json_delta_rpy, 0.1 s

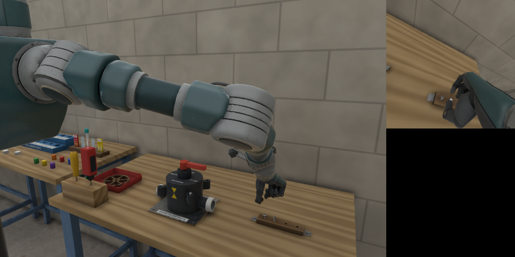R 534 -439 86, 0 9 -100, 97 -24 -2, 9, tips 17 30 107, 18 65 108, 7 43 74, -10 40 66, -21 39 59. Base. Camera -272 -641 538, 84 49 -24, 50 -86 -1

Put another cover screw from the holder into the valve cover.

{"arm": {"position": {"x": 4.9, "y": -11.0, "z": -8.1}, "rotation": {"roll": 0.5, "pitch": -0.2, "yaw": 1.5}}}
